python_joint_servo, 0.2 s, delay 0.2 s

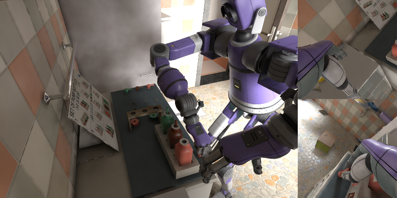R joints 112 8 -111 98 83 -33 0, 371 166 866, 0 0 -100, -5 100 0, 0, tips 15 36 124, 16 55 126, 7 44 72, -10 40 64. L joints 112 80 -64 95 99 -77 -12, 492 393 1122, 0 0 -100, -89 46 0, 96, tips 15 12 123, 21 -106 124, 4 -106 125, -13 -107 122. Torso joints 433. Base. Camera 744 548 1497, -30 -76 -57, -92 40 -5
right.servo_j([1.947, 0.133, -1.931, 1.714, 1.443, -0.574, 0.000])
right.gripper.move(0.000)
right.move_thumb(0.015, 0.036, 0.124)
right.move_index(0.016, 0.055, 0.126)
right.move_middle(0.007, 0.044, 0.072)
right.move_ring(-0.010, 0.040, 0.064)
left.servo_j([1.955, 1.402, -1.111, 1.665, 1.728, -1.337, -0.203])
left.gripper.move(0.096)
left.move_thumb(0.015, 0.012, 0.123)
left.move_index(0.021, -0.106, 0.124)
left.move_middle(0.004, -0.106, 0.125)
left.move_ring(-0.013, -0.107, 0.122)
torso.move(0.433)
base.move(0.000, 0.000, 0.000)

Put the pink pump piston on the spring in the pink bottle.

right.servo_j([2.035, 0.156, -1.853, 1.765, 1.542, -0.654, -0.014])
right.move_thumb(0.016, 0.045, 0.122)
right.move_index(0.018, 0.046, 0.123)
right.move_middle(0.007, 0.044, 0.067)
right.move_ring(-0.010, 0.040, 0.059)
left.servo_j([1.954, 1.403, -1.112, 1.665, 1.728, -1.336, -0.203])
